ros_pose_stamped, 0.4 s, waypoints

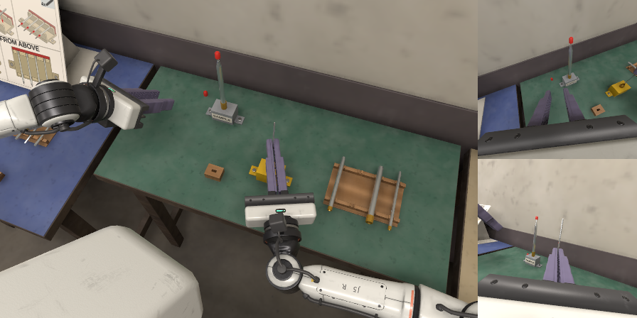R 558 -46 144, 94 35 0, 35 -94 0, 2. L 586 215 173, 67 -22 -71, -31 -95 0, 32. Camera 174 -123 797, 45 18 -87, 31 -95 -4
right_pose: {position: {x: 0.5577, y: -0.0460, z: 0.1444}, orientation: {x: -0.696, y: -0.124, z: -0.696, w: 0.124}}
right_gripper: {position: 0.0024}
left_pose: {position: {x: 0.5856, y: 0.2151, z: 0.1728}, orientation: {x: 0.912, y: -0.145, z: 0.378, w: 0.060}}
left_gripper: {position: 0.0319}

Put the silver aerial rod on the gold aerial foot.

right_pose: {position: {x: 0.5577, y: -0.0458, z: 0.1418}, orientation: {x: -0.696, y: -0.124, z: -0.696, w: 0.125}}
right_gripper: {position: 0.0035}
left_pose: {position: {x: 0.5856, y: 0.2150, z: 0.1729}, orientation: {x: 0.912, y: -0.145, z: 0.378, w: 0.060}}
